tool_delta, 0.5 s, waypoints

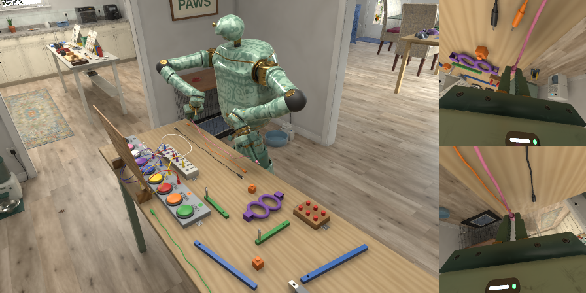R -230 746 1646, -34 81 48, -89 -11 -44, 11. L 118 746 1148, 34 81 -48, 73 10 68, 11. Base. Camera 836, -3 50 86, 100 6 0

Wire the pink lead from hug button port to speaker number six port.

R459537408500541550490 L482467388500542448490 B500500500
